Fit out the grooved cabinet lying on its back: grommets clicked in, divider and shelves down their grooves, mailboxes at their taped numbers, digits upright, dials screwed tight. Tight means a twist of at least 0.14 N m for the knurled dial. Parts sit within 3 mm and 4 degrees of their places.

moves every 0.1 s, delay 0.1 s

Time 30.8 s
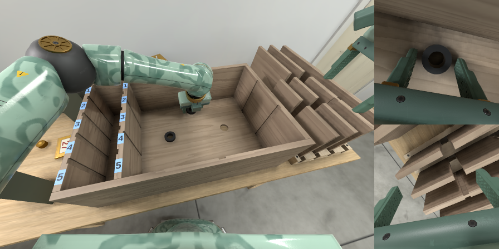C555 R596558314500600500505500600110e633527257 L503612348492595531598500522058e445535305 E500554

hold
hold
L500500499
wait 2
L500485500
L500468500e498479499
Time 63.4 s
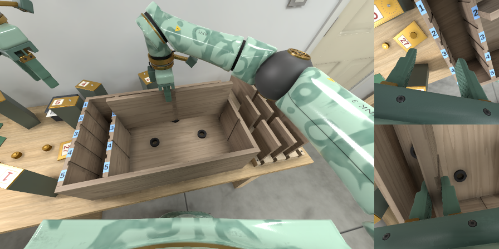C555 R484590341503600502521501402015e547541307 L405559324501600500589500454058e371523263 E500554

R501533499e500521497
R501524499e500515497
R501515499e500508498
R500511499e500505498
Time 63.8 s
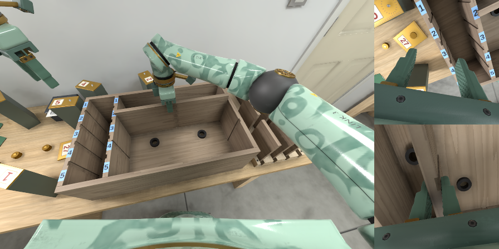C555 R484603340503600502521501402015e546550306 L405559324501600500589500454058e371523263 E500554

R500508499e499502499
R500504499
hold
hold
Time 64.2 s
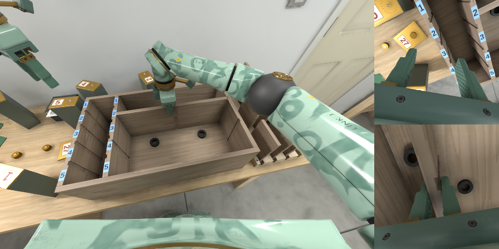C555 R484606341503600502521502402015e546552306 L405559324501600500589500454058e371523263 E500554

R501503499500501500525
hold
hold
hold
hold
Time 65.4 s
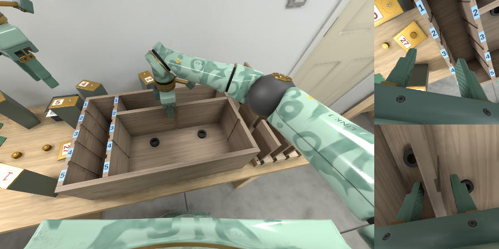C555 R484607341503600502521502402040e546552305 L405559324501600500589500454058e371523263 E500554

hold
R500484500
R500468500
R502457499
R506454498500498500500
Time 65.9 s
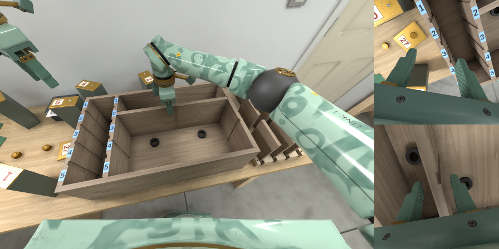C555 R484601341503600502520502402040e547548306 L405559324501600500589500454058e371523263 E500554

R521463497500492500500
R536477496500485500500
R548490495500481500500
R552498495500479500500
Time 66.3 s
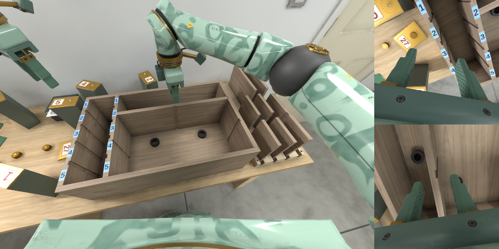C555 R494585340502600503535502406040e562538308 L405559324501600500589499454058e371523263 E500554

R553501494499479500500
R553501494499479499500
R553502494499479499500
R553502494500479500500
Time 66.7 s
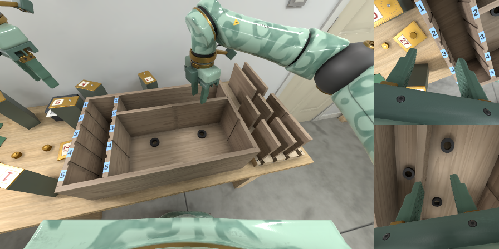C555 R517585337502600503562501421040e584537305 L405559324501600500589499454058e371523263 E500554

R553501494500479500500
R553501494499479500500
R553501494499480499500
R552501494500480499500
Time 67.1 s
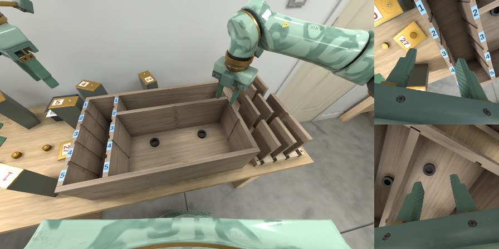C555 R537586335501600502581501441040e599536298 L405559324501600500589499454058e371523263 E500554

R551501494500480500500
R552501494499479500500
R552501494499479500500
R551500494500480500500
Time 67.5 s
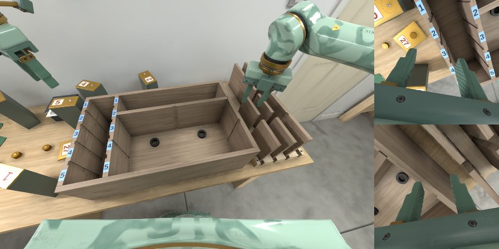C555 R562586332500600501596500472040e618534283 L405559324501600500589500454058e371523263 E500554

R551501494500480499500
R551501494500479499500
R548500495500481500500
R544500495500483500500
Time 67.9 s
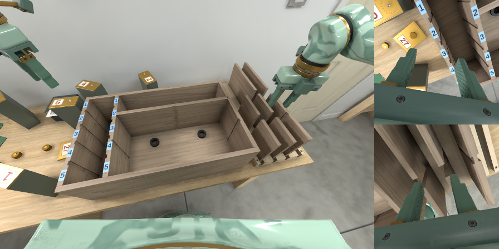C555 R582587330500600501600500499040e626533273 L405559324501600500589500454058e371523263 E500554

R535500496500486499500
R524500497500490499500
R512500499500495500500
hold
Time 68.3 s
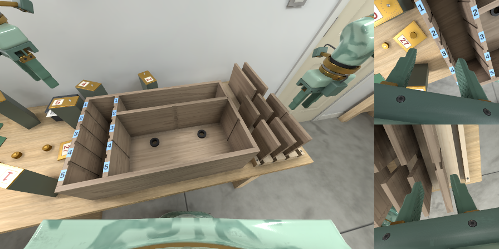C555 R598587329500600500598500520040e631533264 L405559324501600500589500454058e371523263 E500554

hold
hold
hold
R499512496
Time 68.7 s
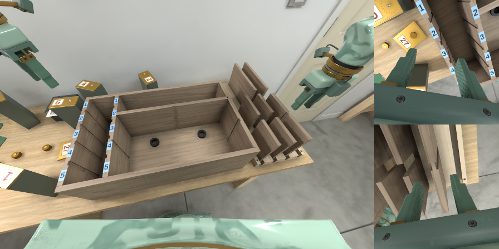C555 R598587329500600500598500521040e631533264 L405559324501600500589500454058e371523263 E500554

R499525494
R500527495
R500523497
R499520498
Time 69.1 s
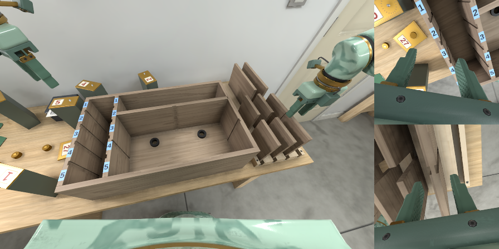C555 R598598327500600500598500521040e632537263 L405559324501600500589500454058e371523263 E500554

R499520499
R500519500
R500517500
R500510500
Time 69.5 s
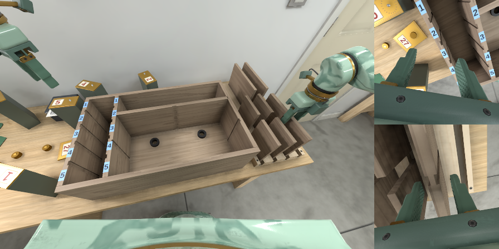C555 R598605327500600500598500521040e632539264 L405559324501600500589500454058e371523263 E500554

hold
hold
hold
R500499500500500500460
hold
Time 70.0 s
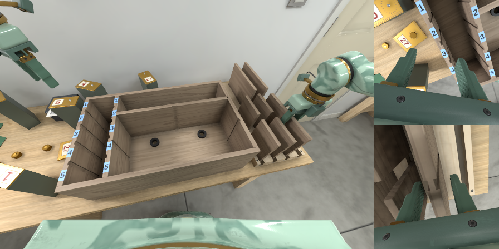C555 R598607327500600500598500521035e632540264 L405559324501600500589500454058e371523263 E500554

hold
hold
R500492499
R500477499
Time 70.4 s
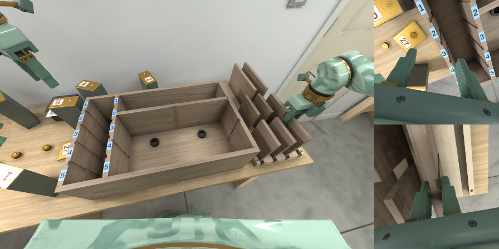C555 R598607327500600500598500521015e632540264 L405559324501600500589500454058e371523263 E500554

R500462500
R499452499
R499445499 L500500499
R499444499
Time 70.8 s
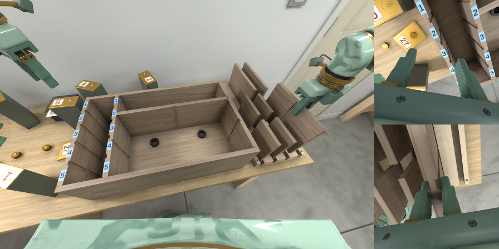C555 R598587327500600500598500521015e632534263 L405559324501600500589500454058e371523263 E500554

R495445499
R489447498e495477506 Le500500499
R480450496501499500500
R470456494
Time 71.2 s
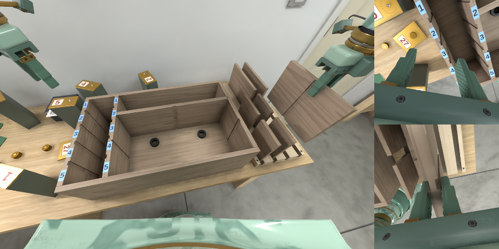C555 R593565326500600500598500521015e630525265 L405559324501600500589500454058e371523263 E500554

R461466492
R454476491500500500500
R450486490
R448493490
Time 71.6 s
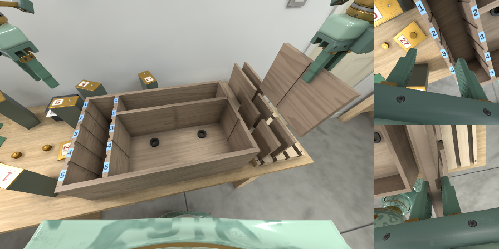C555 R577555323500600500598499521015e625520271 L405559324500600500589500454058e371523263 E500554

R447497490500500500500
R447499490
R448499490
R448499490
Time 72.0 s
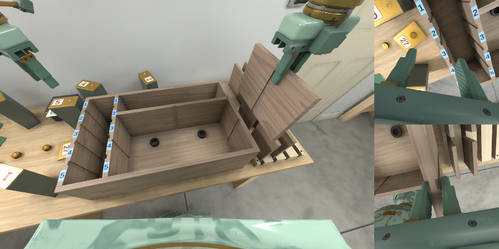C555 R554554319501600500598499521015e616518282 L405559324500600500589500454058e371523263 E500554

R448499490
R447500490500500500500
R446499491
R447499491
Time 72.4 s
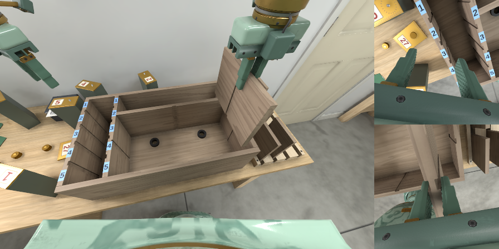C555 R532554315501600500598499521015e601517294 L405559324500600500589500454058e371523263 E500554

R447499490
R448499490500500501500
R449500491
R452504491
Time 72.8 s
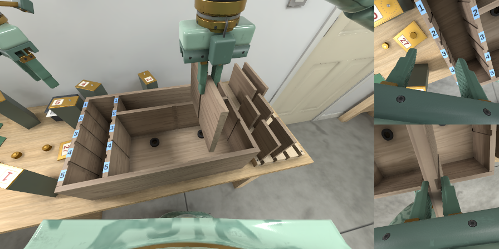C555 R507554310501600500598499521015e576515303 L405559324500600500589500454058e371523263 E500554

R462510493
R479517497e481514506
R493516499e493517505
Re499508502
